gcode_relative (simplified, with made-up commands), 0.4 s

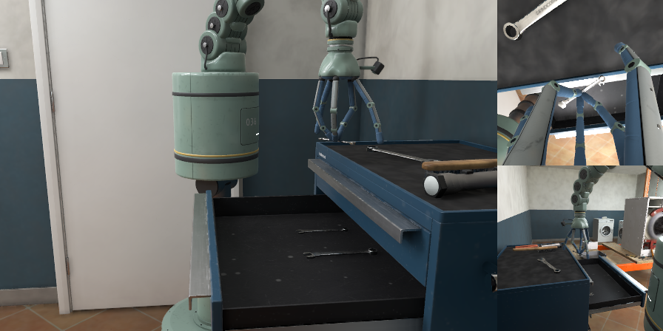R 496 -241 260, 0 0 -100, -48 -88 0, 0, tips 0 -4 190, 103 -33 189, 4 6 192, -4 5 192, -103 -33 189. Camera 792 -1234 400, -46 86 -20, 88 47 0

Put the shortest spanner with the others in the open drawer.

G91 G1 X-82.0 Y-64.5 Z-29.3 A-0.2 B0.8 C15.4 S14.2
